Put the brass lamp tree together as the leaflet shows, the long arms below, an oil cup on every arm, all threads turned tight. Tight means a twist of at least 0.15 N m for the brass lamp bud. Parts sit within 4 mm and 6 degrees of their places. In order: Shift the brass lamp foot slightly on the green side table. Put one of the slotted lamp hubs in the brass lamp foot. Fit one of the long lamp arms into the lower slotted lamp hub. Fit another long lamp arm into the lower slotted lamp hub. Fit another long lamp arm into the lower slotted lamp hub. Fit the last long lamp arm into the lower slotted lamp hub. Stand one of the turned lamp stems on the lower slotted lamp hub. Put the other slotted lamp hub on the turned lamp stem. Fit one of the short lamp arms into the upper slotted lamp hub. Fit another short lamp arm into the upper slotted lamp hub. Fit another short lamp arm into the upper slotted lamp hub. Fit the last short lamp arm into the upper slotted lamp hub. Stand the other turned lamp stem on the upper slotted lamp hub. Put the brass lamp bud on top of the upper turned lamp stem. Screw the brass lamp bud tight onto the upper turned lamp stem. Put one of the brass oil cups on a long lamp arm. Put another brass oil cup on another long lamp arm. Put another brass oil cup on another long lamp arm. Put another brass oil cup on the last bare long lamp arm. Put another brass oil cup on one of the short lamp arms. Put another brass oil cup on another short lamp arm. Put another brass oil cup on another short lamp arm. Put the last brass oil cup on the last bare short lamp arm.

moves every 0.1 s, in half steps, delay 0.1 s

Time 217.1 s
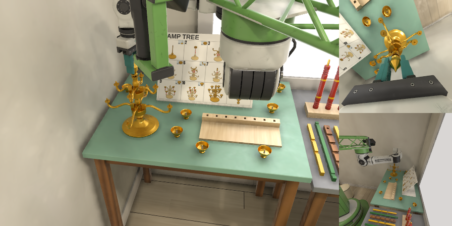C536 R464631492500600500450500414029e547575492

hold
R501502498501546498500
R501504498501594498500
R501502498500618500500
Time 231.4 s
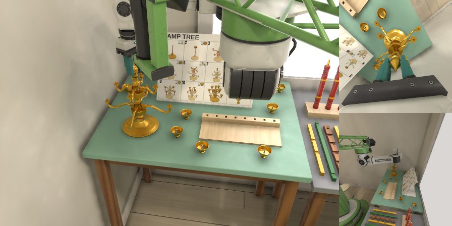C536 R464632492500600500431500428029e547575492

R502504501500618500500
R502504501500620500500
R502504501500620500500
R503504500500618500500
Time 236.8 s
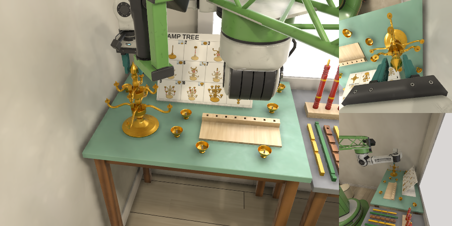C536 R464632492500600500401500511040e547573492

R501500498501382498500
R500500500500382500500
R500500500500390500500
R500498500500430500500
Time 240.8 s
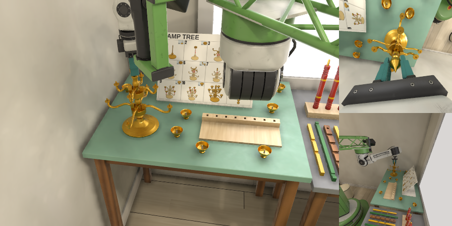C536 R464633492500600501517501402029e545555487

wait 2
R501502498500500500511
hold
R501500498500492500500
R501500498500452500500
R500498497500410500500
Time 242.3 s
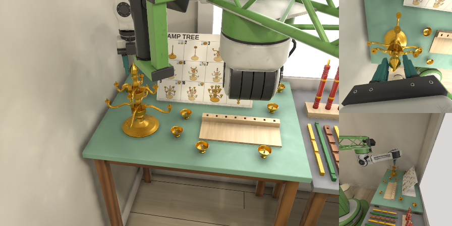C536 R464632492500600500598500520040e546564490

R500500500500380500500
R498498499500380500500
R500500500500380500500
R501498498500382500500
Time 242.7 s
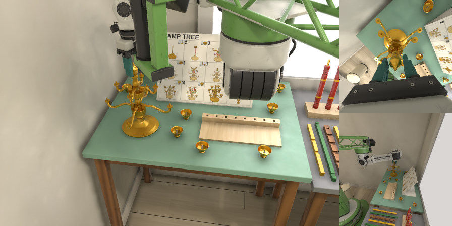C536 R464633492500600500549500587040e546568491

R501500498500382500500
R500500500500380500500
R500500500500380500500
R500500500500380500500
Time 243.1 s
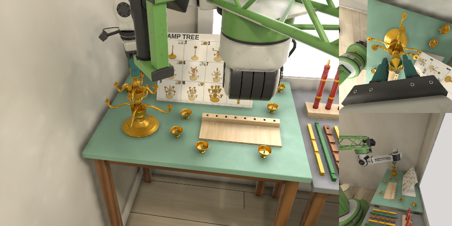C536 R464633492500600500466500594040e547571491

R500500500500382500500
R500498500500382500500
R500498500500380500500
R500500500500388500500
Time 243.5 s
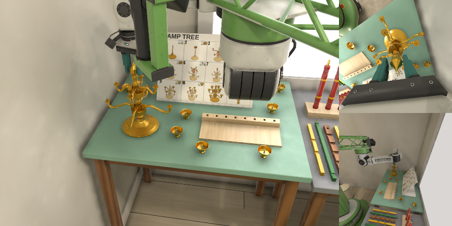C536 R464632492500600500407500536040e547573492

R501500498500428500500
R501500498500472500460
hold
hold
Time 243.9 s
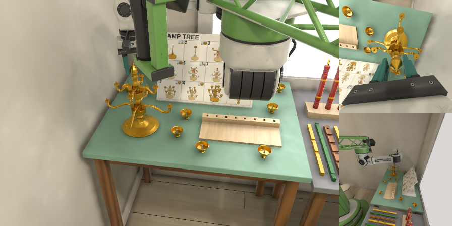C536 R464633492500600500401500483040e547575492

hold
hold
hold
R503498500501508498500
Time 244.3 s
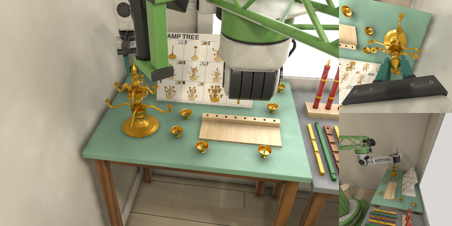C536 R464633492499600500401499484029e547575492

R503500500501546498500
R503502500500590500500
R503502500498614499500
R504502501498618499500
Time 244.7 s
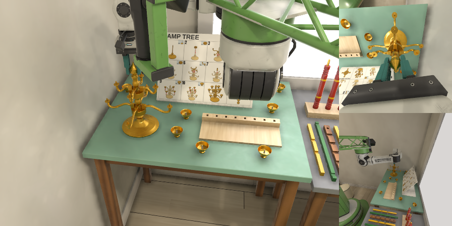C536 R464633492500600500401500514029e547574492

R504502501498618499500e503496500
R504502501501620498500
R506502499500620497500
R506502499500618497500
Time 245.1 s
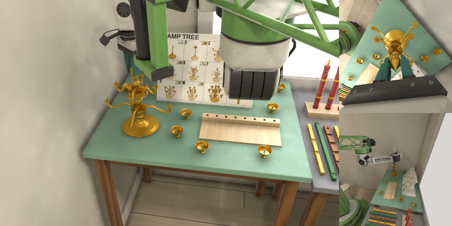C536 R463633492499600500444500583029e546572492

R506502499498618499500
R506502499498620499500
R507502497498620499500
R507502497498620499500
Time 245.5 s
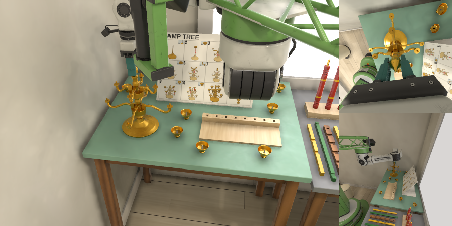C536 R463633492499600500525500597029e547569491

R505502496498618499500
R505502496498618499500
R505502496498618499500
R505502496498620499500
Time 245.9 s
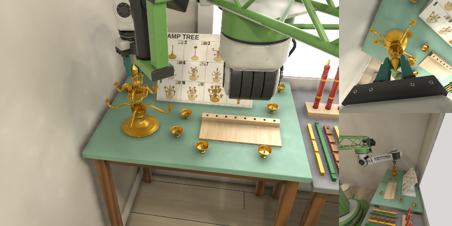C536 R464633492499600501589501546029e546566490

R503502495497620500500e500488497
R503502495497612500500
R503502495497572500500
R504502498498530499500
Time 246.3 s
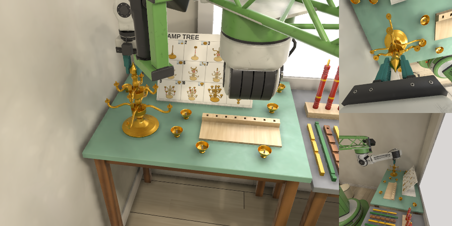C536 R464633492499600500594501467029e546562490

hold
hold
R503502500500532497500
R503502500500560497500
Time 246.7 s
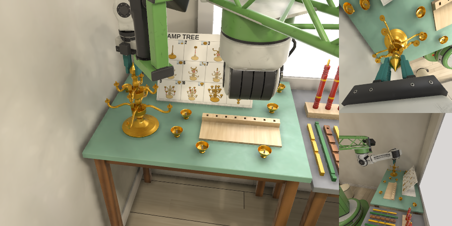C536 R464633492499600500589501455029e546562489

R504502501500574500500
R504502501500572500500
R506502499500548500500
hold
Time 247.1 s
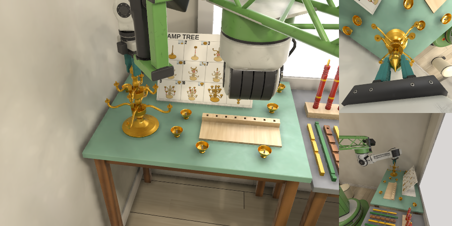C536 R464633492499600501562501421030e546559489

R504502498498506499500
hold
hold
R504500498
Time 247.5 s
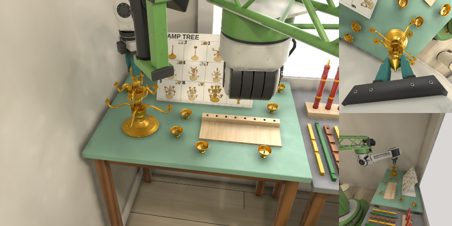C536 R464633492499600500555501416029e546559489

R504500498498502499512
hold
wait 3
R500498500
hold
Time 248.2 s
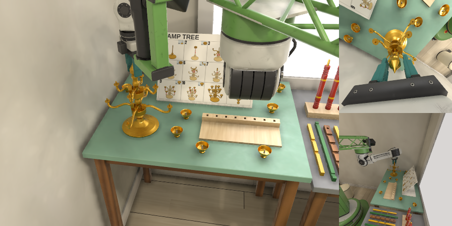C536 R464633492499600500554500416041e546559489

hold
hold
R501486498
R501472498
R500454500
